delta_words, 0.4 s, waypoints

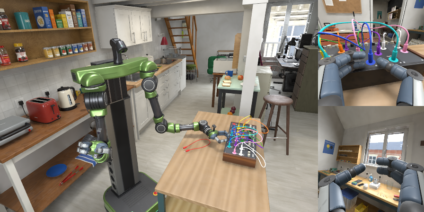R -286 432 614, 11 -50 -86, -98 -22 1, 22, tips 0 -20 130, 12 19 130, -12 19 131. L 471 793 1191, 83 3 -56, -56 11 -82, 22, tips 0 20 130, 12 -19 130, -12 -19 130. Base. Camera 877, -2 39 92, 100 5 0

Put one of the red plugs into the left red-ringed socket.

R left 1 tipaway 0 close 1t500500500i500501500m500500500 L left 45 up 32 away 21 tipnear 1 ccw 6 tipleft 11 close 1t500501500i500500500m500499500 B500500500
